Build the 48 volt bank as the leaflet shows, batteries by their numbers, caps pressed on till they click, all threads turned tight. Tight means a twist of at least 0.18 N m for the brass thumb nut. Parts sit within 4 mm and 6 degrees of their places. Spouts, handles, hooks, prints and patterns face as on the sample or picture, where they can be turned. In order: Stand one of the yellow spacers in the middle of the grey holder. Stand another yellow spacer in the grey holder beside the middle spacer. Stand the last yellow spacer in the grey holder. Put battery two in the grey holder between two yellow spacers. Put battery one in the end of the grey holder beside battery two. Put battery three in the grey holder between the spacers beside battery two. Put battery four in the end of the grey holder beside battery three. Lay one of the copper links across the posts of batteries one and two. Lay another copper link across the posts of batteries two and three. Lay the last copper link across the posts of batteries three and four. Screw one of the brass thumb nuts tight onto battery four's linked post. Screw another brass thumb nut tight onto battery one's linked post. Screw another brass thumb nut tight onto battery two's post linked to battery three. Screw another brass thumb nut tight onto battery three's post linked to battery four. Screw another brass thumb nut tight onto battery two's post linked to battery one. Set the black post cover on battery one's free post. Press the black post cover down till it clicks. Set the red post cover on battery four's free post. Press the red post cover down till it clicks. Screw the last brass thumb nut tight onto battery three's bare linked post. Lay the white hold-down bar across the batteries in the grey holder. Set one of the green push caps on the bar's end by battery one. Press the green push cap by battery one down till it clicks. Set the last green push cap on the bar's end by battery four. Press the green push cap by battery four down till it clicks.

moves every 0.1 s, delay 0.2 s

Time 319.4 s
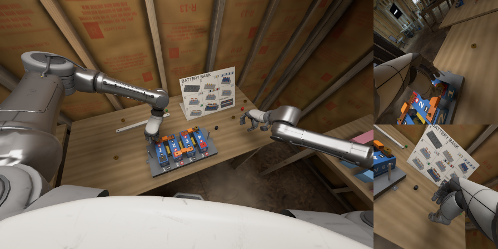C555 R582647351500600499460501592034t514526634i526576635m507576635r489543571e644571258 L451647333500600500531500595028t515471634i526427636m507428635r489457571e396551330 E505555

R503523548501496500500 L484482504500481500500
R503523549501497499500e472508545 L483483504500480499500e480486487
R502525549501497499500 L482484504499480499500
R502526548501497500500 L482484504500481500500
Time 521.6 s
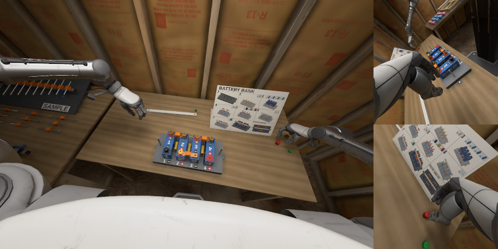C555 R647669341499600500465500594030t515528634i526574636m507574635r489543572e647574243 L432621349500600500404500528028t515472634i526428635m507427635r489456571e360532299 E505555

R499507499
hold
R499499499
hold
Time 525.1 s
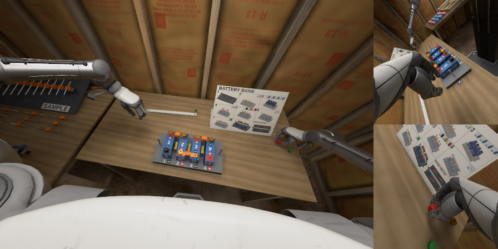C555 R642672339500600500459500591015t516533635i526563636m507563635r489543566e647575242 L432621349500600500404500528028t515472634i526428635m507427635r489456571e360532299 E505555

R446484485500482501500t501513496r500501497e502493499
R446485484500482501500t501513496r500501498
R446485484499482500500t501513497r500501498
R446485485499482500500t501513497r500502499
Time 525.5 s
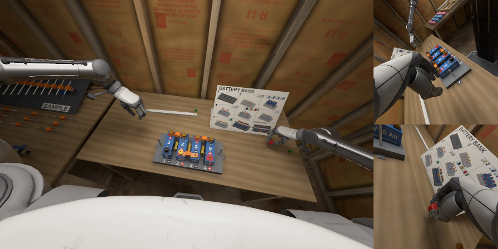C555 R619663333501600501436500577014t516533634i526563636m507563635r489545562e649568240 L433621349500600500404500528028t515472634i526428635m507427635r489456571e361532299 E505555

R445485485500482501500t501513497
R446485485500482501500t501514496
R446485485500482501500t501514496
R446485485500482501500t501513496
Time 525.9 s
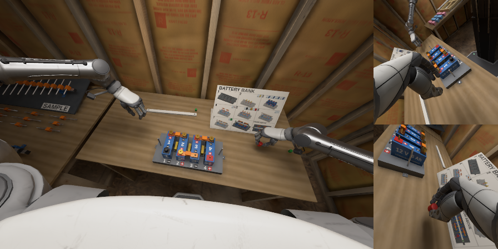C555 R597657327501600501418500558014t516533635i526563636m507563635r489546560e649568242 L433621349500600500404500528028t515472634i526428635m507427635r489456571e361531299 E505555

R446485485499483501500t501513496
R447485484499483500500t501513496
R447485484500482501500t500513496
R447485485500482501500t500513496
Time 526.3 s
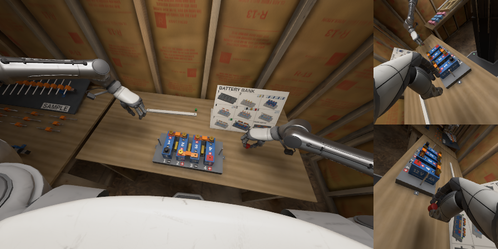C555 R578652321501600500408500538014t516533634i526563636m507563635r489547561e648571246 L433621349500600500404500528028t515472634i526428635m507427635r489456571e361531299 E505555

R446485485500482501500t500513496
R447485485500483500500t500513497
R447486485500483500500t500513497
R448489484499483500500t500513497
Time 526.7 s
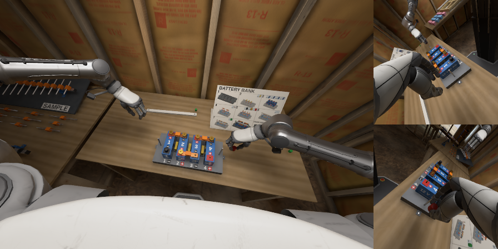C555 R556646315500600501401500513014t516533634i526563636m507563635r489547561e644577256 L433621349500600500404500528028t515472634i526428635m507427635r489456571e361531299 E505555

R450494485499484501500t500514496m500496498
R462504489500488501500t500514496
R476513492500492501500t500513496
R490516495t500513496
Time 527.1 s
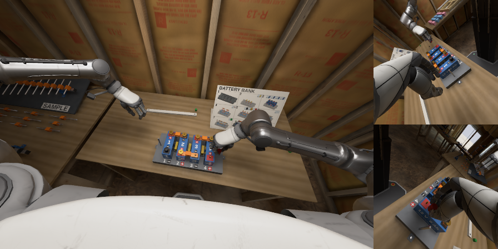C555 R532642309500600500401500487014t516533635i526563636m507563635r489547561e632588273 L433621349500600500404500529028t515472634i526428635m507427635r489456571e361531299 E505555

R498513497t500513496
R501507499t500513497
R501502499500500500500t500513497
Rt500513497
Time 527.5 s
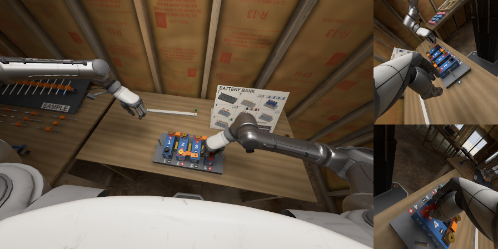C555 R528648307500600500402500482014t516533634i526563636m507563635r489547561e629592274 L433621349500600500404500528028t515472634i526428635m507427635r489456571e361531299 E505555

Rt500514496
Rt500514496
Rt500513496
Rt500513496
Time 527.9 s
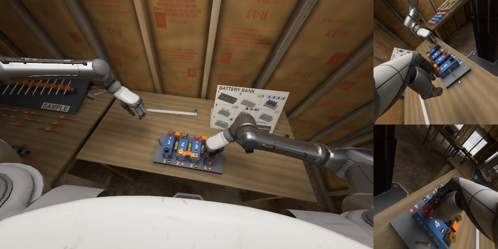C555 R528648307500600500402500482014t516533635i526563636m507563635r489547561e629592274 L433621349501600500404500528028t515472634i526428635m507427635r489456571e361531299 E505555

Rt500513496
Rt500513497
Rt500513497
Rt500513497
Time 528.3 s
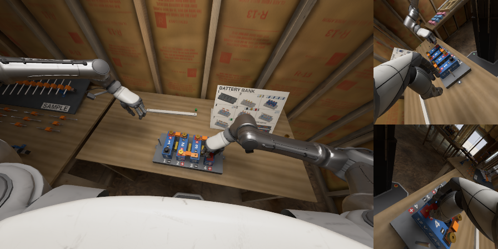C555 R528648307500600500402500482014t516533634i526563636m507563635r489547561e629592274 L433621349500600500404500528028t515472634i526428635m507427635r489456571e361531299 E505555

Rt500514496
R501500499t500514496
Rt499514496
Rt499513496
Rt499513496
Rt499513496
Rt499513497
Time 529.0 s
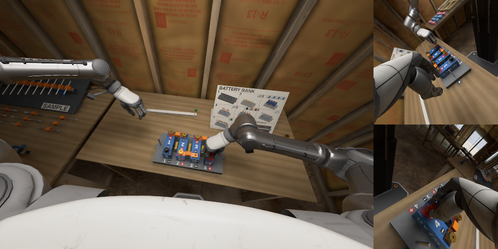C555 R528648307500600500402500482014t516533635i526563636m507563635r489547561e629592274 L433621349500600500404500528028t515472634i526428635m507427635r489456571e361531299 E505555

R500500498t499513497
R500502498t499513497m500496499
R500504498t499514496
R500505498t499514496
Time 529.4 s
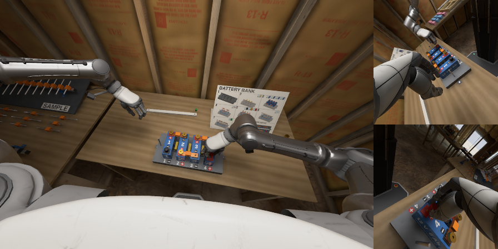C555 R528649307500600500402500482014t516533635i526563636m507563635r489547561e629593273 L433621349501600500404500528028t515472634i526428635m507427635r489456571e361531299 E505555

R500506499t499514496
R501508499t499513496
R501509499t499513496
R501510499t499513496
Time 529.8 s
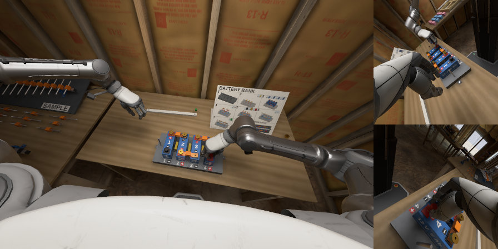C555 R528651307500600500402500482014t516533635i526563636m507563635r489547561e629594273 L433621349500600500404500528028t515472634i526428635m507427635r489456571e361531299 E505555

R500507499t499513496
R500503498t499513496
Rt499513496
Rt499513496
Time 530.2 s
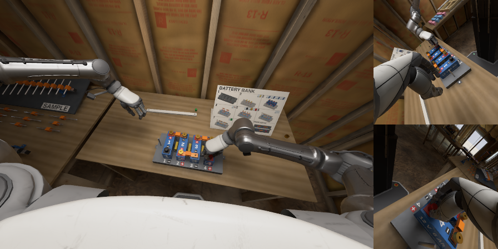C555 R528655307500600500402500482014t516533635i526563636m507563635r489547561e628595272 L433621349500600500404500528028t515472634i526428635m507427635r489456571e361531299 E505555

R501500499t499513497
Rt499507498i499496499m500498499
Rt500500501i500499500m500499500
Rt500499500i500501500m500501500
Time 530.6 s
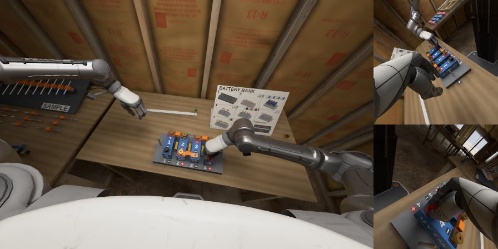C555 R528655307500600500402500482014t516533634i526563636m507563635r489547561e628595272 L433621349501600500404500528028t515472634i526428635m507427635r489456571e361531299 E505555

Rm500501500
Rt500500499i500501500m500502500
Rt500499500i500501500
Rt499495500i500506500m500505500
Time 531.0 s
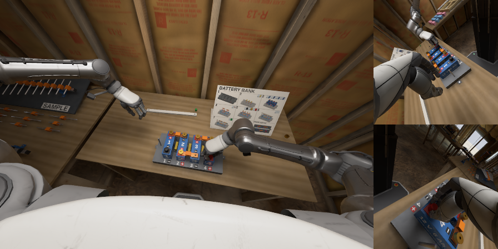C555 R528655307500600500402500482018t515531635i526565636m507565636r489547561e628595272 L433621349501600500404500528028t515472634i526428635m507427635r489456571e361531299 E505555

Rt499496500i499507500m500506500r500498505
Rt500498500r500497507
Rt500502500i500502500r500497507
R500497499r500499506
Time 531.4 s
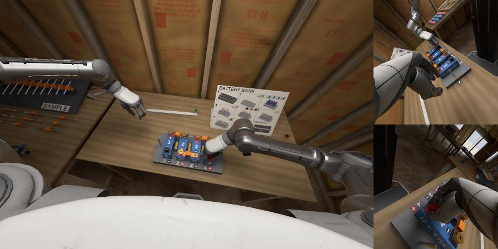C555 R528655307500600500402500482028t515527635i525571636m507571636r489545565e628595272 L433621349501600500404500528028t515472634i526428635m507427635r489456571e361531299 E505555

R500492499
R501487498
R501486498r500500501
R500489498
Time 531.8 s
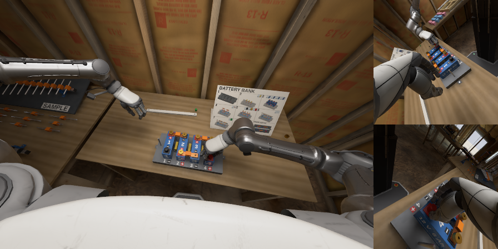C555 R528652307500600500402500482026t515530635i526572636m507571636r489543571e628594272 L433621349501600500404500528028t515472634i526428635m507427635r489456571e361531299 E505555

hold
hold
hold
Rt501505500i500495500m500496500
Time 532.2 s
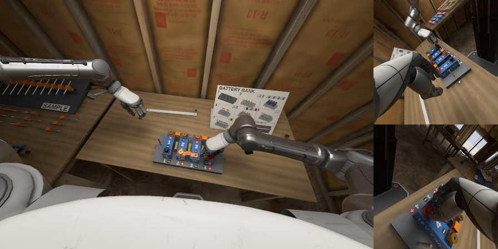C555 R528650307500600500402500482026t515530635i526572636m507571636r489543571e629593273 L433621349501600500404500528028t515472634i526428635m507427635r489456571e361531299 E505555

Rt501506500i500493500m500494500
Rt501506500i500493500
Rt501506500i500493500m500494500
Rt501505500i500493500m500494500
Rt501505500i500493500m500494500
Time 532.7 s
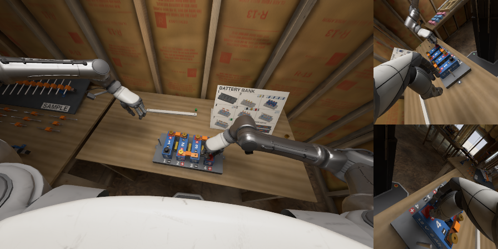C555 R528650307500600500402500482012t516536635i526564636m507565636r489543571e629593273 L433621349501600500404500528028t515472634i526428635m507427635r489456571e361531299 E505555

Rt501505500i499493499m500494500
Rt501505500m500494500
R501501499t501505500
R501504499t501510496i499494498m499495497r500500499
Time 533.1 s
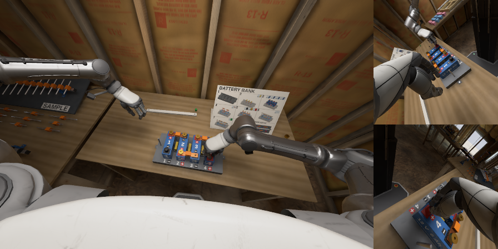C555 R528650307500600500402500482000t517542635i525556636m507557636r489543571e629593273 L433621349501600500404500528028t515472634i526428635m507427635r489456571e361531299 E505555

R500508499t502521491i497489496m499490494r500500497
R500509499t503523490i497488495m499489494
R501512499t503528487i496486494m499488494r500500497
R501514499t503529486i496485493m498490494r500500497
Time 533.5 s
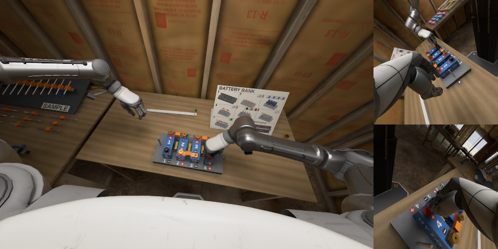C555 R528651307500600500402500482000t518545634i526555636m507552633r489543569e628594273 L433621349500600500404500528028t515472634i526428635m507427635r489456571e361531299 E505555

R501516499t504530485m499490494r500500497
Rt503526488i494485494m500496498r500500497
Rt502523490i494490495m500498498r500501498
Rt502524489i494487494m500497498
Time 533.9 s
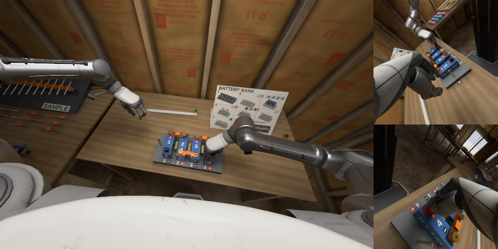C555 R528652308500600500402500482000t518548633i528554636m505546631r489543565e628594274 L433621350500600500404500528028t515472634i526428635m507427635r489456571e361532300 E505555

R498515500t502524488i496480491r500501499
Rt503525488i495480492m499496498r500501499
Rt503525488i494484493
R497510499t502522490i494487494m499497498r500501499
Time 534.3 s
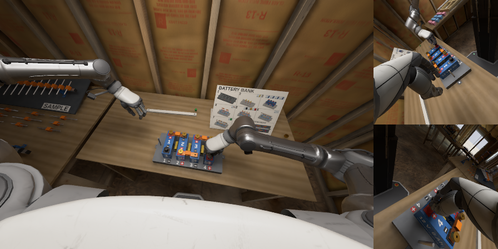C555 R528652308501600500402501482000t519550632i528554636m506546630r489545564e628594274 L433621350500600500404500528028t515472634i526428635m507427635r489456571e361532300 E505555

R496501500t503527486i495478490m499495496
R497492500t503528485m499495496
R498483499t503527486i495481491m500496498
R500482497t502524487i495481491m500499499r500500499
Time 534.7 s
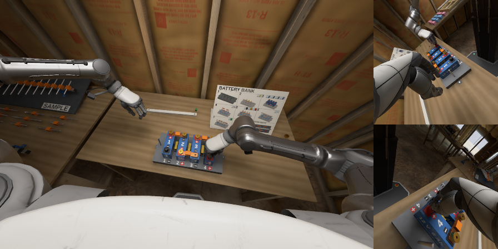C555 R528651307501600500402500482000t519552632i526558637m505543629r489546562e628593274 L433621350500600500404500528028t515472634i526428635m507427635r489456571e361532300 E505555

R501490497t501518491i496483493m500501501
Rt501517492m500501501r500500501
Rt502524487i494480491m500497499r500500501
Rt502523487m500497498
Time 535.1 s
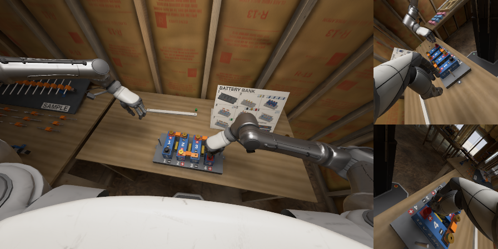C555 R528646307500600500402500482000t519553632i526559637m505543629r489546562e630591274 L433620349501600500404500528028t515472634i526428635m507427635r489456571e361531299 E505555

Rt502520489i496481491m500499499
Rt503515492i497483493m500502501r500501497
Rt503512493i497484494m500503502
Rt502507496i498488496m501504503
